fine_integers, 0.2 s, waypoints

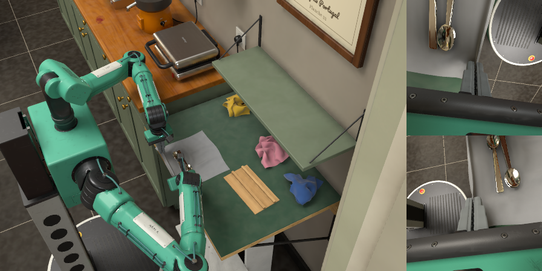R 379 -134 39, 1 71 -71, 100 -2 -1, 2. L 387 45 36, -1 0 -100, -100 2 1, 2. Base. Camera 25 -1251 1504, 28 63 -72, 89 -45 -5
37880,-13369,3912,-17745,-17437,-7302,180,38689,4457,3635,21990,-22351,-121,189,0,0,0

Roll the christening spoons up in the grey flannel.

37924,-13316,3936,-17752,-17443,-7288,8,38685,4649,3566,21987,-22353,-122,0,4,1,0
